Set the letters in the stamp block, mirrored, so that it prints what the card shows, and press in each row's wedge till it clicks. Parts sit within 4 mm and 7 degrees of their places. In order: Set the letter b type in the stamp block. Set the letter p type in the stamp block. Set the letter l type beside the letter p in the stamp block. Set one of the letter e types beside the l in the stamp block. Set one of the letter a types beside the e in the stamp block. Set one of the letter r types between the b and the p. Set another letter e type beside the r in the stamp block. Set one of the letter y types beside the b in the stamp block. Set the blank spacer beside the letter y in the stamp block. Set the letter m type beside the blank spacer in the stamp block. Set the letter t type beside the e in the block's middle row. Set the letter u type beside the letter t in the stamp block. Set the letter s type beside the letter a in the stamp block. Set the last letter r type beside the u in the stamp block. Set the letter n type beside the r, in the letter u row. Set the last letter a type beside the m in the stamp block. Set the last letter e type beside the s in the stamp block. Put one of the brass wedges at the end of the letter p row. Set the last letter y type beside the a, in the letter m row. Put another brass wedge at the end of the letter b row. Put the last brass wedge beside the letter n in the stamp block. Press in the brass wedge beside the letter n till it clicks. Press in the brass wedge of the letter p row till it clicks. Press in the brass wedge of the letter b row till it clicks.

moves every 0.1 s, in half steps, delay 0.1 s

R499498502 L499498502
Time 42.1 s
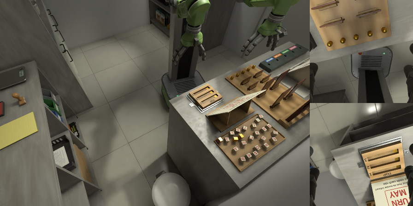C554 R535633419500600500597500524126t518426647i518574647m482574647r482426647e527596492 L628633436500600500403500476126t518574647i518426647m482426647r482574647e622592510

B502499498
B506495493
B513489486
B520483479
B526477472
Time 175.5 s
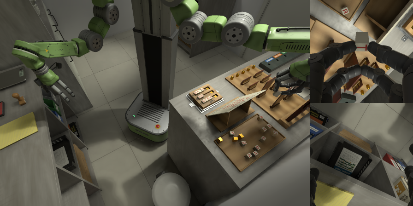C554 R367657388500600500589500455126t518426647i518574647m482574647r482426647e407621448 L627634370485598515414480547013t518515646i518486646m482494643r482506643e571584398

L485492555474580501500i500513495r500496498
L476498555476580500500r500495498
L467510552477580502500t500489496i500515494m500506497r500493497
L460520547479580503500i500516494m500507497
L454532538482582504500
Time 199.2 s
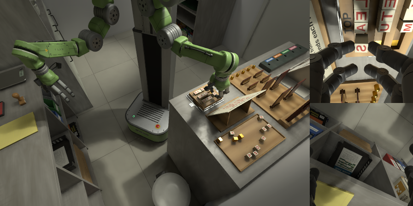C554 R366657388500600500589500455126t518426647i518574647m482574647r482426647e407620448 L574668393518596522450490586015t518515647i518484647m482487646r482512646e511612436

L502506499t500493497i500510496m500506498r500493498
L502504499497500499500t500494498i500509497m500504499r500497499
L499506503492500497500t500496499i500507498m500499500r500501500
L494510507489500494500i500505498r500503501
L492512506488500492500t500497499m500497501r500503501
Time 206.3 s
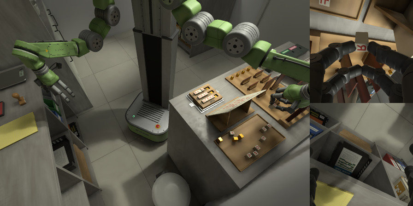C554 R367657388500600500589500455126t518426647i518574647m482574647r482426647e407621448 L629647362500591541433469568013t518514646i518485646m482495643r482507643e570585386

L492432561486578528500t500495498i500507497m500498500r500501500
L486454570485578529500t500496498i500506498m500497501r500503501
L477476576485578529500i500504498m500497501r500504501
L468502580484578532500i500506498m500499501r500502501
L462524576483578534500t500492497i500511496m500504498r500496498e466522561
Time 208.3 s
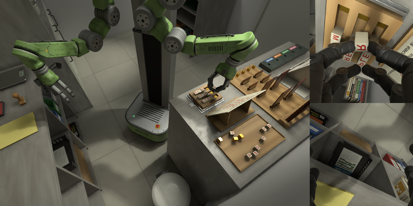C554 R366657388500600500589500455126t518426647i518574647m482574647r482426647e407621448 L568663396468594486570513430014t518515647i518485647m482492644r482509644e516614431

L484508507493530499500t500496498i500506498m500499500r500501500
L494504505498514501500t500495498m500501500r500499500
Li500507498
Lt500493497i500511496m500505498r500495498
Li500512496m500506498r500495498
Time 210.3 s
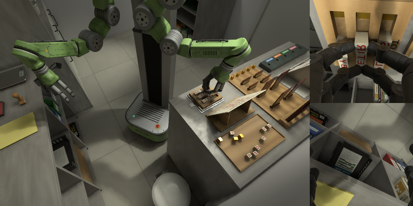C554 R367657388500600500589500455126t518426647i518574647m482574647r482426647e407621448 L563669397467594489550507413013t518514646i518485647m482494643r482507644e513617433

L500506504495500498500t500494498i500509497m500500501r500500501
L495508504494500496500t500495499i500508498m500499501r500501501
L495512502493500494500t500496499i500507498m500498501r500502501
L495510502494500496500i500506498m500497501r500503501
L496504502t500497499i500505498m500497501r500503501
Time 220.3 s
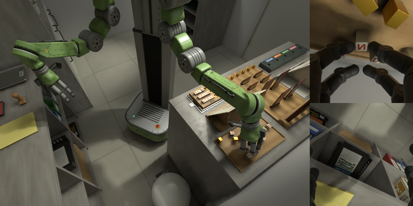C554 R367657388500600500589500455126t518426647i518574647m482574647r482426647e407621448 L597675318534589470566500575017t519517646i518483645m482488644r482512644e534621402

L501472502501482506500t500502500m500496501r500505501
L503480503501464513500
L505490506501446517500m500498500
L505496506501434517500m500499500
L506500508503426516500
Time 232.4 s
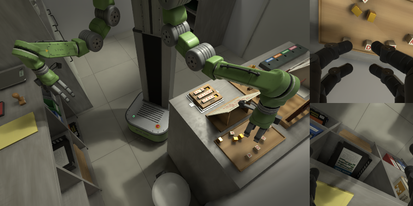C554 R367657388500600500589500455126t518426647i518574647m482574647r482426647e407621448 L593655323514598486575499566024t519520647i518480647m482480646r482520646e541611394

L508578435489540496500
L506562449491532495500
L503542468493520494500
L500524485494512496500
hold
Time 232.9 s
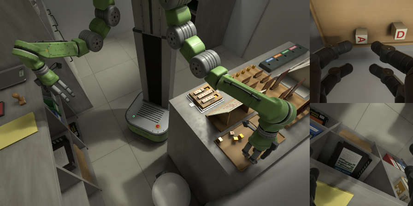C554 R367657388500600500589500455126t518426647i518574647m482574647r482426647e407621448 L594671308511597477591500542024t519520647i518480647m482480646r482520646e545614387

hold
Le501512497
hold
L501500502
hold
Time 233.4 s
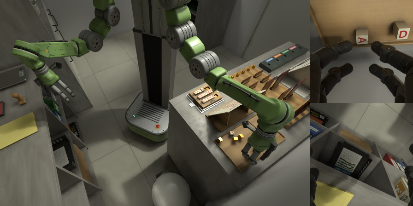C554 R367657388500600500589500455126t518426647i518574647m482574647r482426647e407621448 L594672308511596475591500540024t519520647i518480647m482480646r482520646e545616387

L500502504500496500500
L502510504500490500500
L502518504500490500500
L501516502
L499512503
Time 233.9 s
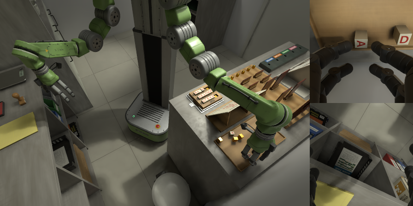C554 R367657388500600500589500455126t518426647i518574647m482574647r482426647e407621448 L595675308512596476589500546024t519520647i518480647m482480646r482520646e545616387

L499506503
L499502503t500494499i500506499m500505500r500495500
hold
Lt500495500
Lt500497499i500505498m500505498r500495498
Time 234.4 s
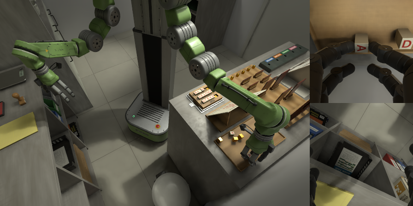C554 R367657388500600500589500455126t518426647i518574647m482574647r482426647e407621448 L595677308512596476589500546016t519516646i518484647m482484646r482516646e545617387

Lt500491496i500514494m500513495r500487495
Lt500485493i500523490m500520491r500480491
L499490503t500484493i500523489m500518491r500482491
L499476503t500483493i500524489m500514493r500486493
L500452504t500484493i500523490m500513494r500487494
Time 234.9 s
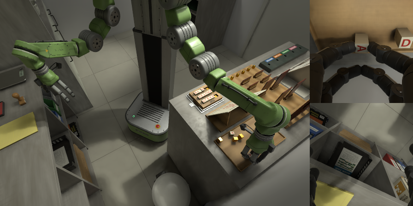C554 R367657388500600500589500455126t518426647i518574647m482574647r482426647e407621448 L595676308512596476589500546012t519514646i518486646m482494642r482506642e545617387

L499424512m500512494r500488494e503488501
L500404529501504502500t500485494i500521491m500511495r500489495e503486507
L502396548503508503500t500487495i500520492m500509496r500491496
L502400567504512505500t500488495i500518493m500508497r500492497
L501408581503514507500t500489495i500517493m500506497r500494497
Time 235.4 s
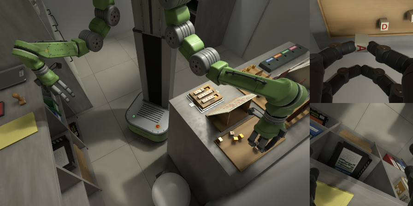C554 R367657388500600500589500455126t518426647i518574647m482574647r482426647e407621448 L595653315510597476591501542012t519514646i518486646m482494643r482506643e545613389

L499418590501518508500t500490496i500514494m500504498r500496498
L499426599502520510500t500492497i500512496m500502499r500498499
L499438606501524513500t500493497i500511496m500501500r500499500
L497450611498526514500i500510496m500501500r500499500e497456561
L493468615495528518500r500499500
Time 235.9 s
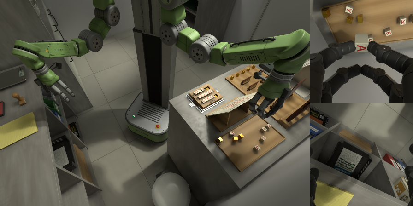C554 R367657388500600500589500455126t518426647i518574647m482574647r482426647e407621448 L595633340498597475597508524013t519515646i518485646m482493643r482507643e545607402

L488488615489532520500t500493498i500509497m500501500
L484518610485534520500r500499500
L476540603481536517500
L467562592482536513500t500494498i500508497m500499500r500501500
L459576584483536510500t500496498i500507498m500497501r500502501
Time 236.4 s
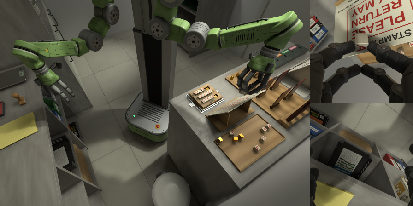C554 R367657388500600500589500455126t518426647i518574647m482574647r482426647e407620448 L590636369475591466597524492014t519514647i518485647m482493644r482507644e540602419

L450580578486536504500t500497498i500505498m500496501r500504501
L441576573491536495500t500497499i500504499m500496501r500504501
L432570573498540490500t500496498i500506498m500499500r500502500
L426560573506544484500t500492497i500510496m500504498r500496498
L425550571511550482500t500489496i500516494m500510496r500490496
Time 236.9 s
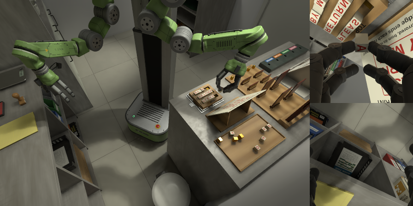C554 R367657388500600500589500455126t518426647i518574647m482574647r482426647e407620448 L574656389466589470588519457014t519515646i518485647m482489645r482511645e524612429

L426538569517556479500t500486494i500520491m500513494r500487494
L442526557514558483500r500489495
L466514537508556490500t500488495i500518493m500507497r500493497
L486508517502546495500t500490496i500516494m500505498r500495498
L498504505497532497500i500515494m500504498r500496498
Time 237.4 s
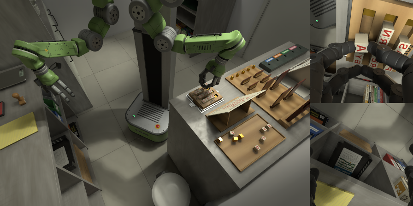C554 R366657388500600500589500455126t518426647i518574647m482574647r482426647e407620448 L559664404472596494559512421013t519514646i518485646m482494643r482506643e506615435

L501504502496520500500t500491497i500514495m500503499r500497499
Lt500492497i500513495
L501500502i500512495m500502499r500498499
Lt500493497i500511496m500501499r500499499
Li500510497m500501500r500499500
L501506502i500509497m500500501r500501500
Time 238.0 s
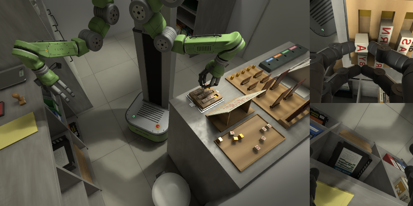C554 R366657388500600500589500455126t518426647i518574647m482574647r482426647e407620448 L559665404472596495549510414013t519514646i518485646m482493643r482507643e506615435

L501518502499500498500i500511496m500501500r500498500
L500522500m500502499
L500518500i500511496m500501499r500498499
L503512501t500494498i500510497r500500499
L504506498i500509497m500499500r500501500
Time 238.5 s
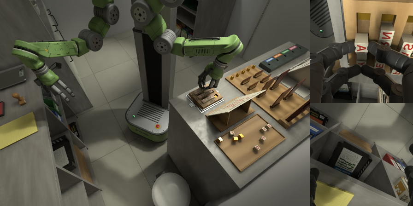C554 R367657388500600500589500455126t518426647i518574647m482574647r482426647e407620448 L559669404472596495549510414013t519514646i518485647m482493644r482507644e506619436

L502504499497500497500
L500504504493500494500i500510496m500501500r500499500
L496508506489500494500
L491512504489500494500
L493512503491500495500i500509497
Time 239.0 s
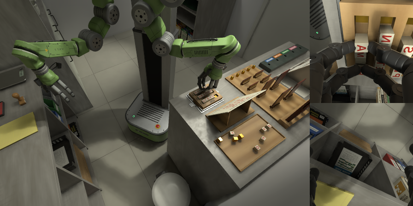C554 R366657388500600500589500455126t518426647i518574647m482574647r482426647e407620448 L559671404475596490549504413014t519515646i518485647m482493644r482507644e503622436

Li500508497m500499500r500501500
Lt500495498
Li500507497
Lt500494498i500508497
Lt500497499i500504499
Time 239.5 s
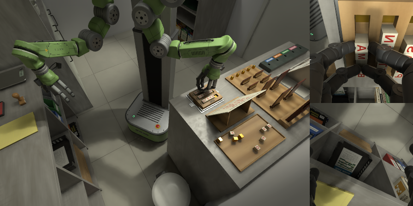C554 R366657388500600500589500455126t518426647i518574647m482574647r482426647e407620448 L558672404478597487550500413014t519515647i518485647m482492644r482508644e500624437

Lt500499500i500500501
Lt500501500i500499500m500499500r500501500
Lt500502500i500499500m500498500r500502500
Lt500503499i500498499m500497500r500503500
Li500497499m500497500r500503500
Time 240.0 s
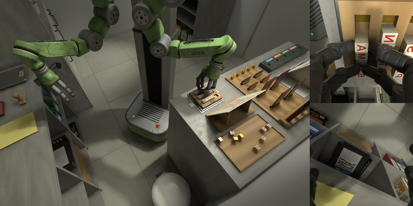C554 R366657388500600500589500455126t518426647i518574647m482574647r482426647e407620448 L558672404478597487550500413017t519516647i518483647m482491644r482509644e500624437

Lt500503500
Lt500504501
L501492502t500505501m500498500r500502500
L501480502t500505501
L505464498501498502500t500504501
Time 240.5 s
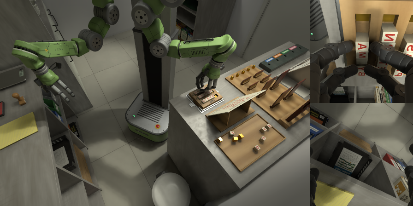C554 R366657388500600500589500455126t518426647i518574647m482574647r482426647e407620448 L558671404478597487550500413023t519520646i518480646m482488644r482512644e500624437

L511446495502496505500t500501501m500497501r500502501
L520442486502488505500t500499500m500496502r500504502
L533454472500478500500m500495502r500505502
L547462454499466498500t500498500m500496502r500505502
L562462439497458499500t500499500m500497501
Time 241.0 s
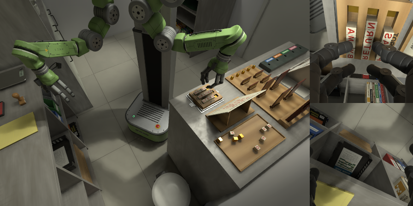C554 R366657388500600500589500455126t518426647i518574647m482574647r482426647e407620448 L563659399478596485560502420025t519521647i518480646m482483646r482517646e506614435

L570456431498456501500
L572450430502458504500e577480465
L570446431502458504500m500499500r500501500e579482462
L567442430501458502500e572480461
L565440429502456499500e566480457
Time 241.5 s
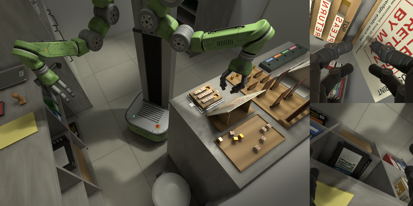C554 R367657388500600500589500455126t518426647i518574647m482574647r482426647e407620448 L582646380482596479587505450024t519520647i518480646m482481646r482519646e525609427

L561446426503454497500
L559462423503452497500
L560482418503450497500
L560508418502448495500
L556534420501444493500
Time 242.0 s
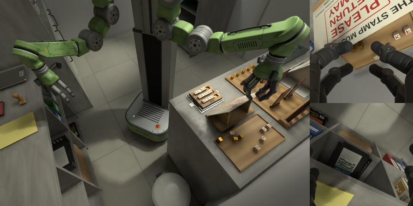C554 R367657388500600500589500455126t518426647i518574647m482574647r482426647e407620448 L599636358494597477600505492024t519520647i518480646m482480646r482520646e542603414

L551556424499444492500
L546570431496446491500
L540578438493448490500
L537586441491450491500
L532586448489454490500
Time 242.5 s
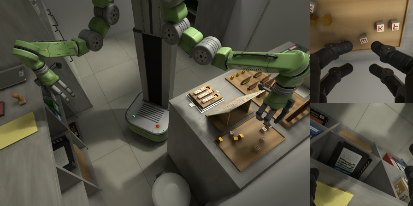C554 R367657388500600500589500455126t518426647i518574647m482574647r482426647e407620448 L612654338510597477591500541024t519520647i518480646m482480646r482520646e549609403

L527582457487458491500
L521566469487466491500
L514544483490478493500
L506524493496488495500
hold
